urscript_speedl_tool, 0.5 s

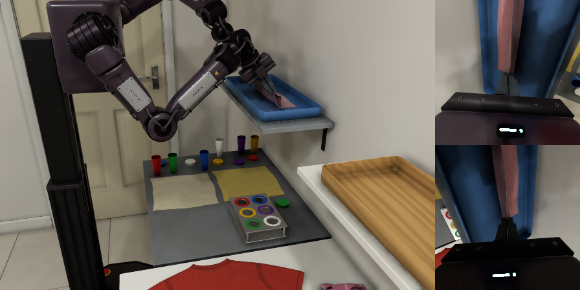R 183 352 1202, 58 81 14, 78 -59 18, 2. L 137 352 1405, 58 80 13, -78 59 -18, 3. Base. Camera 797, 0 42 91, 100 1 0

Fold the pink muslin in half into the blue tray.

speedl(in_tool([0.002, -0.074, 0.014, 0.03, 0.00, 0.00]), a=5) # right
rq_move(248) # right
speedl(in_tool([-0.002, 0.076, 0.014, -0.03, -0.01, 0.01]), a=5) # left
rq_move(249) # left
set_base([0.000, 0.000, 0.000])
